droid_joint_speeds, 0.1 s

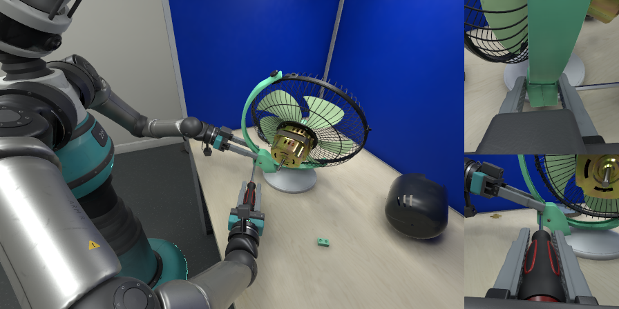R joints 64 61 -113 93 -138 -48 24, 425 -110 80, 46 89 1, 89 -46 -8, 30. L joints 18 33 -40 118 6 -44 32, 495 37 90, 84 -42 -35, -45 -89 0, 38. Torso joints 157. Camera 256 -515 507, 22 78 -58, 95 -30 -3

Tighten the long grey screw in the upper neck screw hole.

[-0.26, 0.02, 0.40, -0.08, -0.43, 0.04, -1.92, 1.00, 0.00, 0.00, 0.00, 0.00, 0.00, 0.00, 0.00, 0.67, 0.000]
